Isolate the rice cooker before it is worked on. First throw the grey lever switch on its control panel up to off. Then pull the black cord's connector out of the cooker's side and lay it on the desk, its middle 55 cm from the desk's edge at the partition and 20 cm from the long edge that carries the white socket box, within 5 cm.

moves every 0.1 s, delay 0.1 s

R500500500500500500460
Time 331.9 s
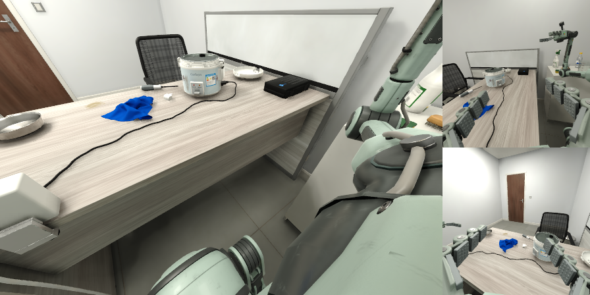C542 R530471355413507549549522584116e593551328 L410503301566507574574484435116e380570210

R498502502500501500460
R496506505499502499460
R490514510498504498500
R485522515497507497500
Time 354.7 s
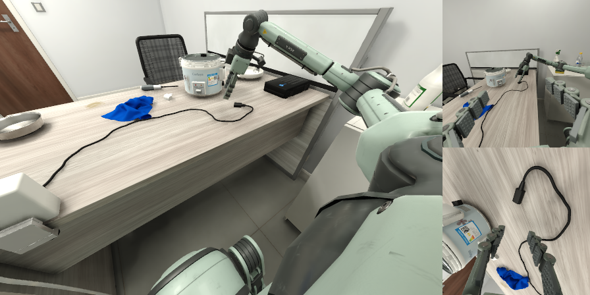C542 R506554402471589535493535406053e587534335 L410503301567507574574484435116e380570210

R503486490500500500540
R501493495500500500540
R500498498499499500537
hold
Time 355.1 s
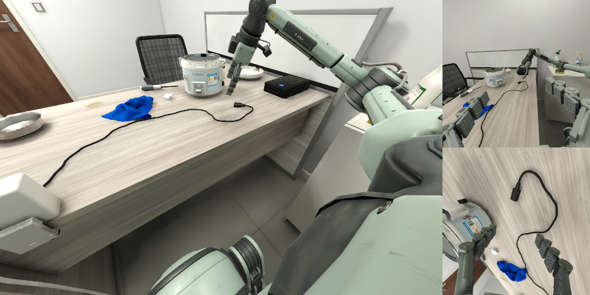C542 R507549398471589535493534406099e588533335 L410503301566507574574484435116e380570210

R500501500500500500500
hold
hold
hold
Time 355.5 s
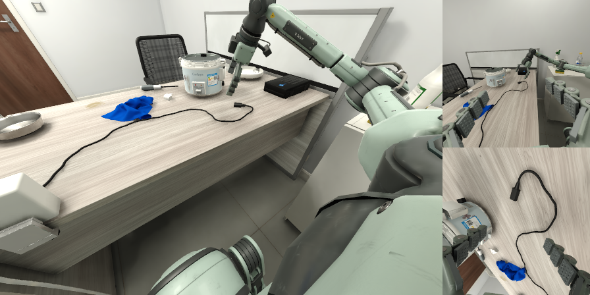C542 R507549397471589534494534406116e588533335 L410503301566507574574484435116e380570210

R504502503499501500460
R507505506497501502460
R513511510493502504460e505498497
R519516515490503505460
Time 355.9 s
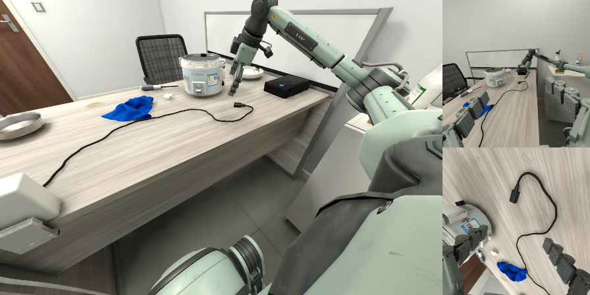C542 R510552400469590530491528405105e589533334 L410503301566507574574484435116e380570210

R524519519488504507460
R526522521487504508460
R525520520488504507473
R521517516490504506500
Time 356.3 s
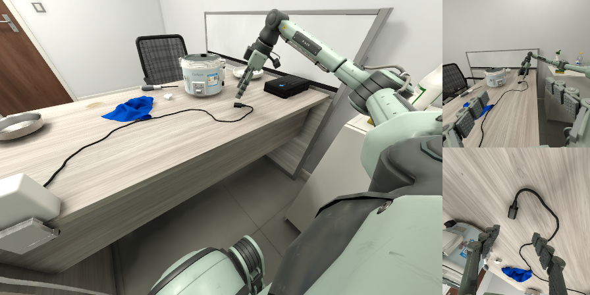C542 R521561409460591514483508402063e590534334 L410503301566507574574484435116e380570210

R514512511494503504500
R509507507497502502500
R504503503
hold
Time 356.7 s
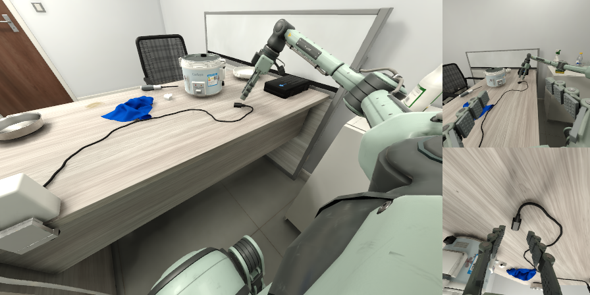C542 R525565413457590509480500402050e588535335 L410503301566507574574484435116e380570210

R500499500500500500500
hold
hold
R498503500
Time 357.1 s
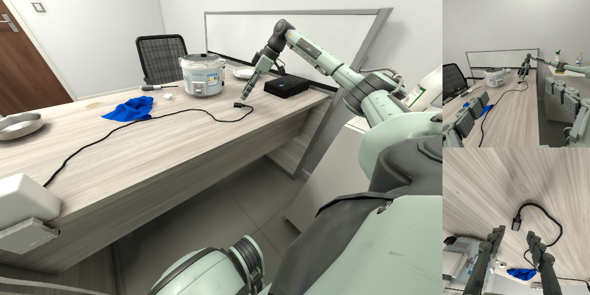C542 R525565413457590509480500402050e588535335 L410503301566507574574484435116e380570210

R496507501
R494513501
R492518502
R491519502
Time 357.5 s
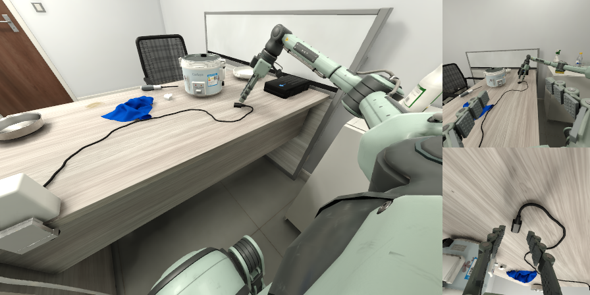C542 R523569413457590509480500402050e588536335 L410503301566507574574484435116e380570210

R492517501
R495512501
R497507501
R498503501
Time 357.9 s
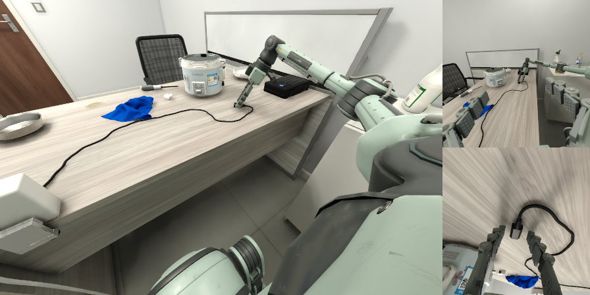C542 R520575414457590509480500402050e587539335 L410503301566507574574484435116e380570210

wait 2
R500500500500500500460
R500500500500500500460
R500500500500500500460
hold
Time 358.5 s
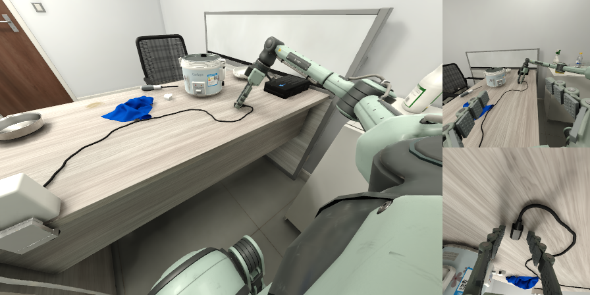C542 R520576414457590509480500402047e586539335 L410503301566507574574484435116e380570210

R500500500500500500460
R500500500500500500470
hold
hold
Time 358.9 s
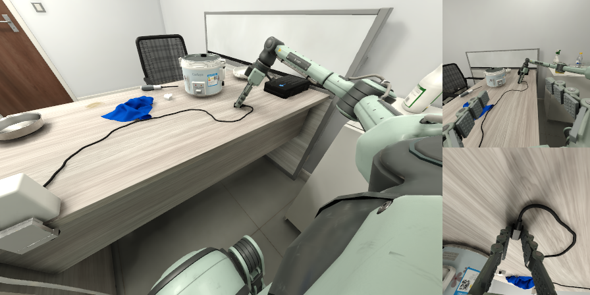C542 R520576414457590509480500402023e586539335 L410503301566507574574484435116e380570210

hold
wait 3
R498495499
R495491499500501500500
R489488499500504500500
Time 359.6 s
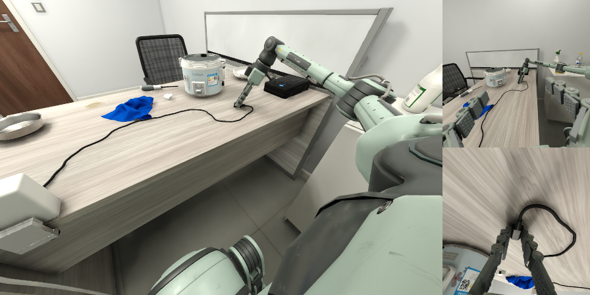C542 R519574413457590509480500402023e586538336 L410503301566507574574484435116e380570210

R483488499500508500500
R481492499500511500500
R481497499500512500500
R482500499500512500500
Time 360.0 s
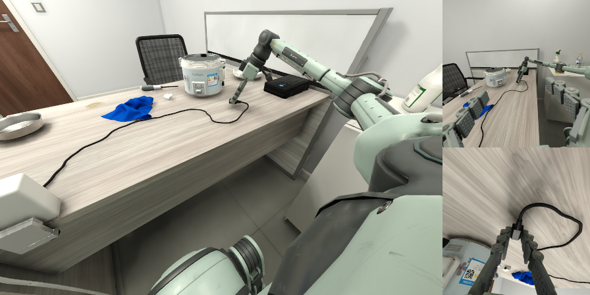C542 R512570413459590515467500406023e584538337 L410503301566507574574484435116e380570210

R482501499500512500500
R482501499500512501500
R483501499500511501500
R487502499500508500500
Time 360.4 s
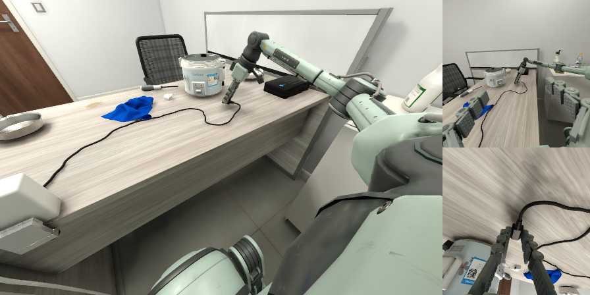C542 R504571412462590522450500413023e582539338 L410503301566507574574484435116e380570210

R492503499500505500500
R490502499e493508502
R486500499501500500500e480527504
R492504500501502499500e471546501
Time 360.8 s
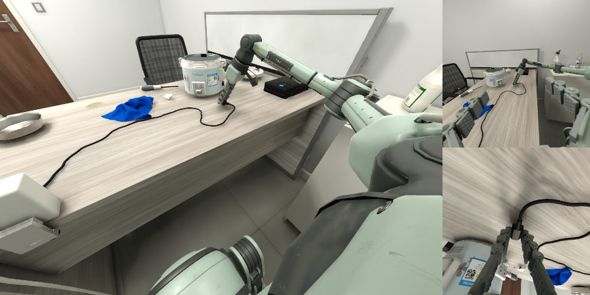C542 R499571412463590525445500417023e577545339 L410503301566507574574484435116e380570210

R501511500499504500500e476543497
R503514500e487526496
R500509500e494511498
R498503500500501499500
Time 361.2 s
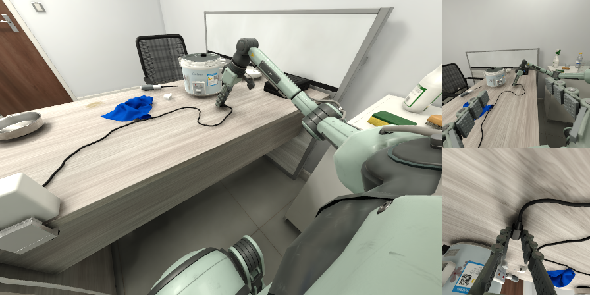C542 R498575412464590525442500418023e570557338 L410503301566507574574484435116e380570210

hold
hold
R500500499500500500533
hold
R500500500
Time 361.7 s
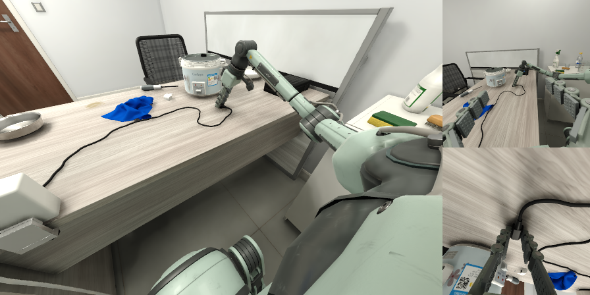C542 R498576412465590526442500419023e569557338 L410503301566507574574484435116e380570210

hold
hold
hold
hold
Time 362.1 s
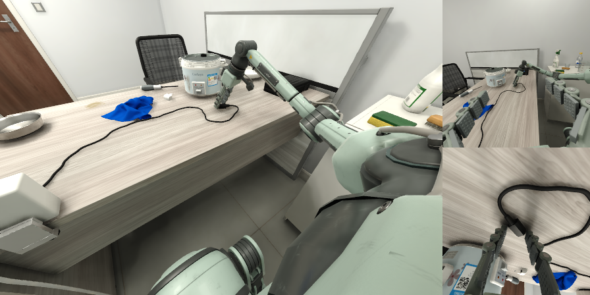C542 R498576412465590526442500419055e569557338 L410503301566507574574484435116e380570210

hold
hold
R501497500
R501492499500500500540
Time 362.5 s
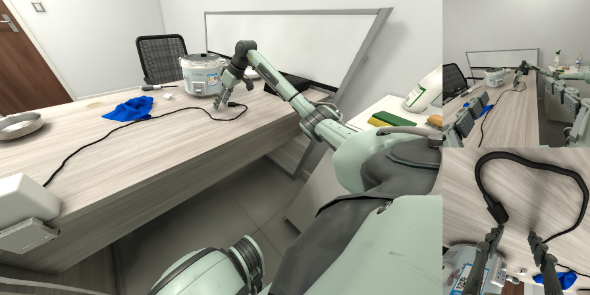C542 R498575412465590526442500419056e569557338 L410503301566507574574484435116e380570210

R502483498500500500540
R504473497500499500540
R505469493500494500540
R505471487500488500540
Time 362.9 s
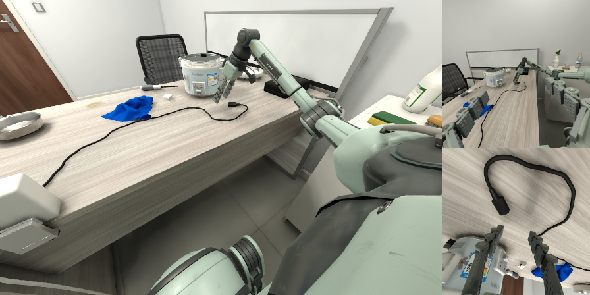C542 R499565410464590524445500417066e569553339 L410503301566507574574484435116e380570210

R505474485500484500540
R505476485500483500537
R505480486500484500500
R504484487499486500500
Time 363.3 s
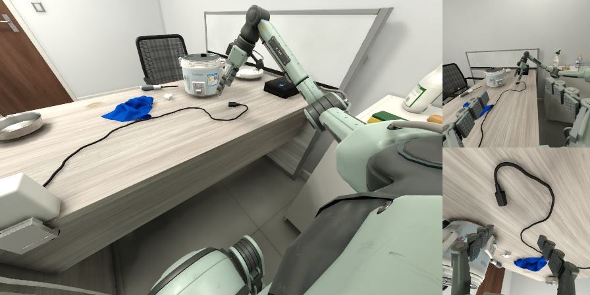C542 R502554403459590515467501406099e571548340 L410503301566507574574484435116e380570210

R503488491499490500500e504490501
R501492494500494500500e506489501
R501496497500497500500e504494500
Re501498500
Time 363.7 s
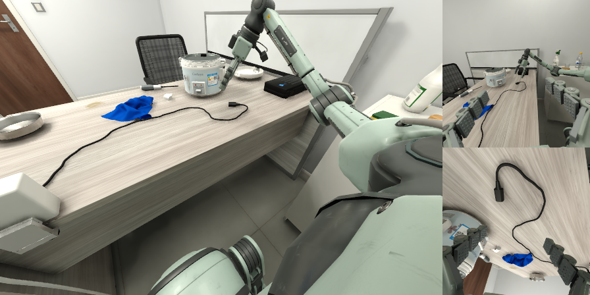C542 R503550400457590510478500403116e573545341 L410503301566507574574484435116e380570210

R500500500
hold
hold
hold
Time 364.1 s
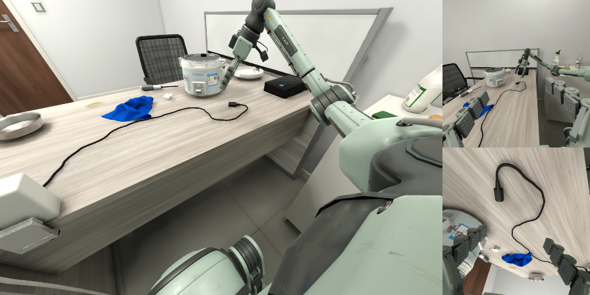C542 R503550400457590510478500403116e573545341 L410503301566507574574484435116e380570210

hold
hold
hold
hold
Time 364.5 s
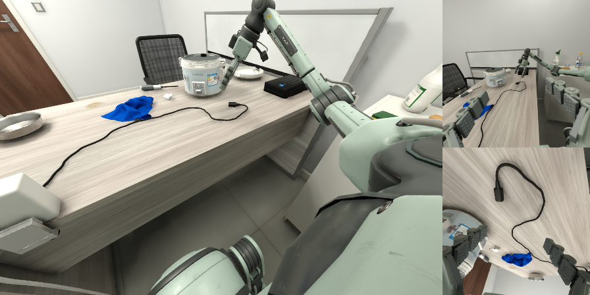C542 R503550400457590510478500403116e573545341 L410503301566507574574484435116e380570210

done
